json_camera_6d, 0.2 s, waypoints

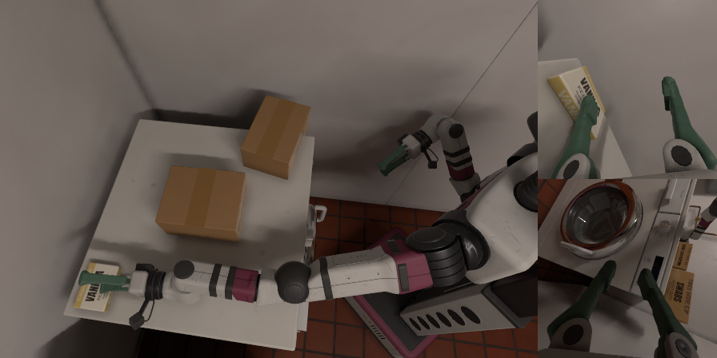R 374 -36 1061, -77 62 15, -43 -33 -84, 36. L -394 237 751, -100 -5 -4, 6 -45 -89, 99. Camera 1700, -3 -46 -89
{"right": {"position": [0.374, -0.036, 1.061], "rotation": [0.471, 0.709, -0.525, -0.432, -0.334, -0.838], "gripper": 0.036}, "left": {"position": [-0.394, 0.237, 0.751], "rotation": [-0.030, 0.890, -0.455, 0.060, -0.452, -0.890], "gripper": 0.099}}

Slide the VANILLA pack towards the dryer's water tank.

{"right": {"position": [0.374, -0.036, 1.061], "rotation": [0.471, 0.709, -0.525, -0.432, -0.334, -0.838], "gripper": 0.036}, "left": {"position": [-0.390, 0.241, 0.753], "rotation": [-0.106, 0.886, -0.452, 0.040, -0.450, -0.892], "gripper": 0.100}}
